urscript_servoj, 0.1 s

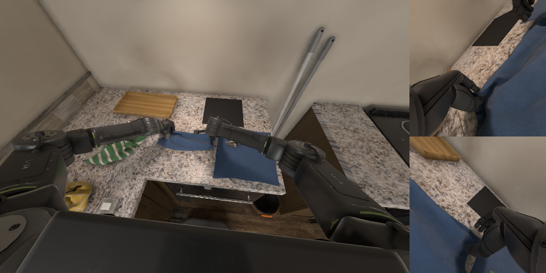R joints 57 13 -83 80 22 -69 74, 567 17 952, 1 0 -100, 100 3 1, 37, tips 12 15 105, 18 64 105, 3 64 105, -11 65 103, -23 66 92. L joints 60 51 -93 88 34 -30 52, 572 239 927, 8 -2 -100, -96 27 -8, 0, tips 14 -39 102, 17 -49 106, 2 -41 103, -10 -38 102, -23 -41 92. Torso joints 881. Base. Head 6 54. Camera 126 8 1541, 58 6 -81, 10 -100 0
servoj([0.9910, 0.2315, -1.4465, 1.3938, 0.3822, -1.2107, 1.2850]) # right
rq_move(138) # right
set_thumb([0.012, 0.015, 0.105]) # right
set_index([0.018, 0.064, 0.105]) # right
set_middle([0.003, 0.064, 0.105]) # right
set_ring([-0.011, 0.065, 0.103]) # right
set_little([-0.023, 0.066, 0.092]) # right
servoj([1.0503, 0.8933, -1.6212, 1.5358, 0.6020, -0.5269, 0.9143]) # left
rq_move(255) # left
set_thumb([0.014, -0.039, 0.102]) # left
set_index([0.017, -0.049, 0.106]) # left
set_middle([0.002, -0.041, 0.103]) # left
set_ring([-0.010, -0.038, 0.102]) # left
set_little([-0.023, -0.041, 0.092]) # left
set_torso([0.881])
set_base([0.000, 0.000, 0.0000])
set_head([0.0998, 0.9484])

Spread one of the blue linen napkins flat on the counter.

servoj([0.9923, 0.2290, -1.4448, 1.3895, 0.3933, -1.2142, 1.2780]) # right
rq_move(127) # right
set_thumb([0.012, 0.013, 0.105]) # right
set_index([0.018, 0.066, 0.105]) # right
set_middle([0.003, 0.065, 0.105]) # right
set_ring([-0.011, 0.065, 0.102]) # right
set_little([-0.023, 0.067, 0.092]) # right
servoj([1.0489, 0.8912, -1.6229, 1.5303, 0.6035, -0.5250, 0.9128]) # left
set_thumb([0.018, -0.065, 0.085]) # left
set_index([0.016, -0.025, 0.095]) # left
set_middle([0.004, -0.035, 0.100]) # left
